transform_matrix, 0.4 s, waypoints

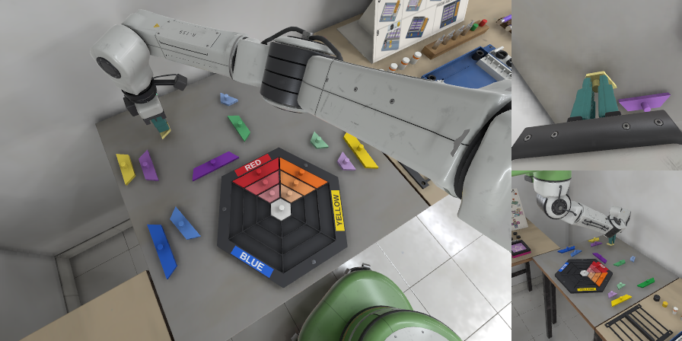R 935 59 47, 1 0 -100, -94 33 -1, 12. Base. Head -45 66. Camera 484 153 608, 29 -29 -91, -71 -71 0
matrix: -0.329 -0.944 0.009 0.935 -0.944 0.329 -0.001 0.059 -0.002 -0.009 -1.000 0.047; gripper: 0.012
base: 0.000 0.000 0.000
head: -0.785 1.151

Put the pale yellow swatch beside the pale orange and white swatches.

matrix: 0.118 -0.993 0.002 0.866 -0.993 -0.118 -0.004 0.043 0.004 -0.001 -1.000 0.080; gripper: 0.000
